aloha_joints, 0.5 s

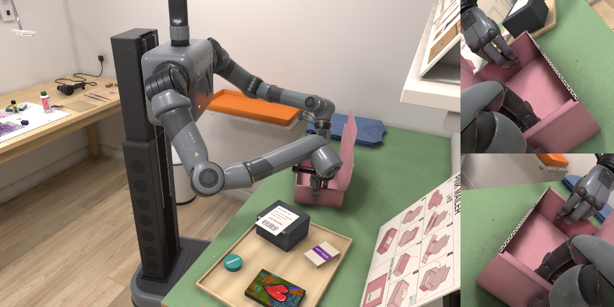R joints 27 32 -27 95 71 -80 -54, 544 -113 42, 1 0 -100, 2 100 0, 4, tips 14 38 123, 25 58 122, 6 58 122, -14 43 55. L joints 32 41 -37 96 79 -71 -50, 544 115 40, 1 1 -100, -4 100 1, 4, tips 16 -35 123, 24 -55 122, 6 -55 120, -14 -44 56. Torso joints 677. Base. Camera 461 -1123 741, -18 86 -49, 98 21 1
[0.556, 0.719, -0.646, 1.673, 1.377, -1.239, -0.875, 0.04, 0.016, -0.035, 0.123, 0.024, -0.055, 0.122, 0.006, -0.055, 0.120, -0.014, -0.044, 0.056, 0.472, 0.554, -0.469, 1.655, 1.236, -1.401, -0.941, 0.04, 0.014, 0.038, 0.123, 0.025, 0.058, 0.122, 0.006, 0.058, 0.122, -0.014, 0.043, 0.055, 0.677, 0.000, 0.000, 0.000]

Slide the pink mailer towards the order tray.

[0.556, 0.711, -0.653, 1.661, 1.377, -1.233, -0.880, 0.08, 0.016, -0.032, 0.123, 0.024, -0.057, 0.122, 0.006, -0.058, 0.121, -0.014, -0.044, 0.057, 0.475, 0.544, -0.474, 1.641, 1.241, -1.396, -0.940, 0.07, 0.014, 0.035, 0.123, 0.025, 0.059, 0.122, 0.006, 0.060, 0.122, -0.014, 0.043, 0.056, 0.676, 0.000, 0.000, 0.000]
